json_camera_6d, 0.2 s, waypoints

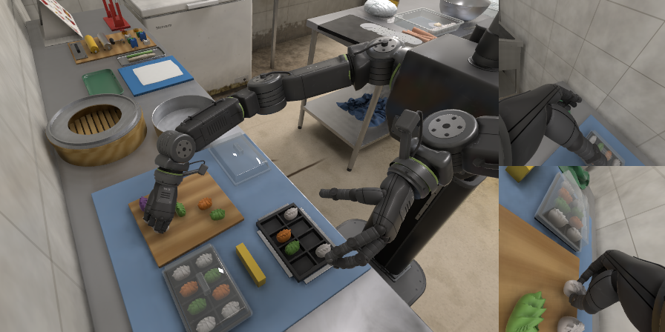R -215 145 713, -37 69 62, 7 69 -72, 7, tips 13 24 104, 13 51 104, 5 37 60, -8 34 53, -18 34 48. L 114 82 416, -87 25 42, 5 -81 59, 81, tips 13 10 103, 18 -89 104, 3 -90 105, -11 -90 102, -24 -88 86. Camera 671, 0 -70 -72
{"right": {"position": [-0.215, 0.145, 0.713], "rotation": [0.924, 0.224, 0.309, 0.072, 0.692, -0.718], "gripper": 0.007, "thumb": [0.013, 0.024, 0.104], "index": [0.013, 0.051, 0.104], "middle": [0.005, 0.037, 0.060], "ring": [-0.008, 0.034, 0.053], "little": [-0.018, 0.034, 0.048]}, "left": {"position": [0.114, 0.082, 0.416], "rotation": [-0.485, -0.532, -0.694, 0.048, -0.809, 0.586], "gripper": 0.081, "thumb": [0.013, 0.010, 0.103], "index": [0.018, -0.089, 0.104], "middle": [0.003, -0.090, 0.105], "ring": [-0.011, -0.090, 0.102], "little": [-0.024, -0.088, 0.086]}}

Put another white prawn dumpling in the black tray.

{"right": {"position": [-0.207, 0.121, 0.689], "rotation": [0.925, 0.223, 0.309, 0.072, 0.693, -0.718], "gripper": 0.004, "thumb": [0.013, 0.026, 0.103], "index": [0.014, 0.049, 0.104], "middle": [0.005, 0.037, 0.058], "ring": [-0.008, 0.033, 0.053], "little": [-0.018, 0.033, 0.046]}, "left": {"position": [0.115, 0.082, 0.416], "rotation": [-0.484, -0.533, -0.694, 0.048, -0.808, 0.587], "gripper": 0.081, "thumb": [0.013, 0.010, 0.103], "index": [0.018, -0.089, 0.104], "middle": [0.003, -0.090, 0.105], "ring": [-0.011, -0.090, 0.102], "little": [-0.024, -0.088, 0.086]}}
